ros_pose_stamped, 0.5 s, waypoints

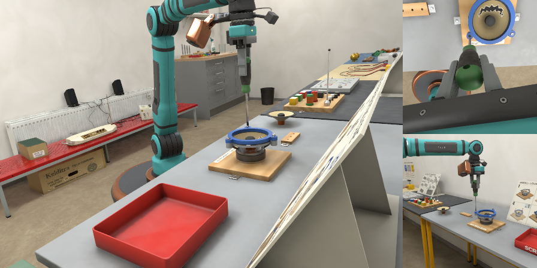R 730 -59 257, 0 0 -100, 52 -85 0, 31. Camera 1368 -646 346, -80 53 -30, 57 82 -8
pose: {position: {x: 0.7301, y: -0.0591, z: 0.2572}, orientation: {x: 0.962, y: 0.272, z: 0.002, w: 0.000}}
gripper: {position: 0.0313}

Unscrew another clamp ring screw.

pose: {position: {x: 0.7299, y: -0.0592, z: 0.2540}, orientation: {x: 0.632, y: 0.775, z: 0.000, w: -0.002}}
gripper: {position: 0.0216}
